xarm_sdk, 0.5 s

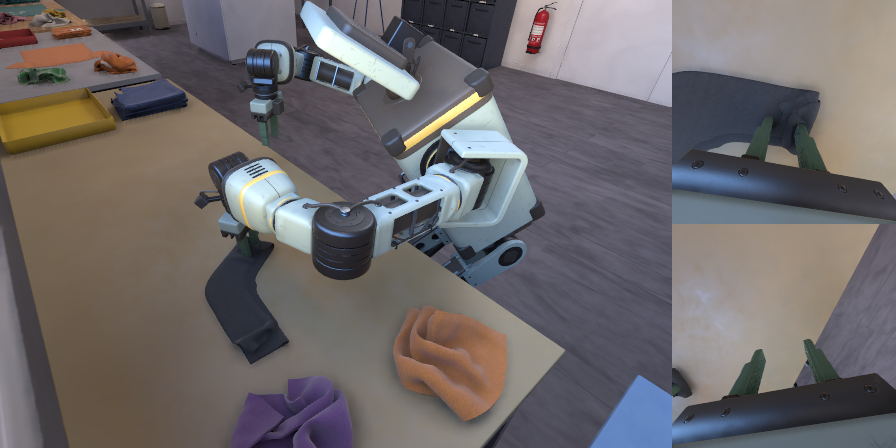R 469 -200 134, 1 0 -100, -45 -89 -1, 54. L 541 160 26, -4 -7 -100, -49 -87 8, 32. Base. Camera 461 872 626, -14 -78 -61, -98 17 0
right.set_servo_cartesian([469.3, -199.8, 134.0, -179.7, -0.6, -27.0])
right.set_gripper_position(420)
left.set_servo_cartesian([541.0, 160.1, 26.3, 175.4, 0.3, -29.5])
left.set_gripper_position(248)
base.move(0.0, 0.0, 0.0)

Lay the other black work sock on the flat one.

right.set_servo_cartesian([469.4, -199.8, 134.1, -179.7, -0.6, -27.0])
left.set_servo_cartesian([540.3, 158.8, 21.8, 181.9, 0.1, -29.5])
base.move(0.2, -0.1, 0.0)
